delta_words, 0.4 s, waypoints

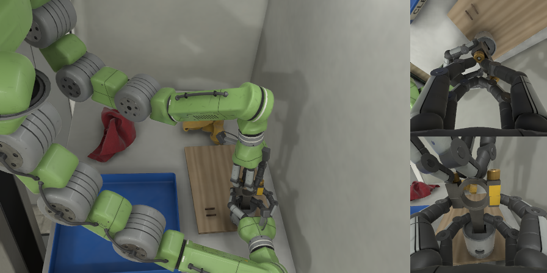R 211 890 672, -9 10 99, 100 3 9, 67, tips 17 -46 146, 18 37 145, -18 14 144, -18 -19 147. L 199 823 664, 14 99 -9, 53 0 85, 6, tips 17 11 146, 18 -11 146, -18 -5 145, -18 5 145. Base. Camera 1011, 7 71 70, 99 -10 0

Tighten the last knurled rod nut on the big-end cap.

R right 1 down 4 near 2 tipleft 1 close 15t501534493i500463489m500467481r500541476 L left 1 up 1 away 2 tipaway 0 open 6t501503500i500496500m500497500r500503500
